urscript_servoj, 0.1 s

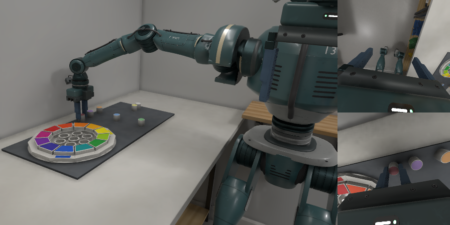R joints 42 99 -89 48 130 -63 23, 150 -783 814, 0 0 -100, -99 -10 0, 27. L joints 122 16 -99 75 -60 98 -121, 478 51 1126, 0 0 -100, 0 -100 0, 110. Torso joints 352. Base. Camera 874 62 1215, -82 -48 -32, -52 85 7
servoj([0.7346, 1.7245, -1.5545, 0.8324, 2.2675, -1.1007, 0.3992]) # right
rq_move(193) # right
servoj([2.1276, 0.2788, -1.7359, 1.3146, -1.0529, 1.7037, -2.1161]) # left
rq_move(0) # left
set_torso([0.352])
set_base([0.000, 0.000, 0.0000])

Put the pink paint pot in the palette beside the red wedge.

servoj([0.7371, 1.7627, -1.4981, 0.8668, 2.2176, -1.1380, 0.4273]) # right
rq_move(255) # right
set_base([0.000, 0.000, -0.0001])
